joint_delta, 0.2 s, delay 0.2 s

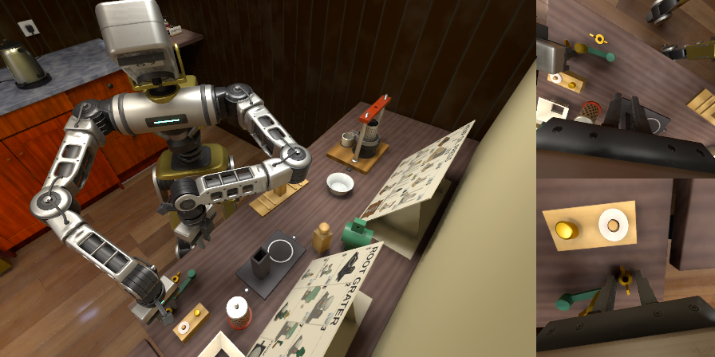R joints 77 13 -103 62 -94 71 4, 519 -72 20, 0 -1 -100, 74 -67 0, 33. L joints 79 27 -82 106 -98 96 -47, 397 64 167, -1 1 -100, -81 58 1, 17. Torso joints 444. Base. Camera 837 204 846, -69 9 -72, 16 99 -4

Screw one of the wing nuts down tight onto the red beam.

R498499499497499498498483
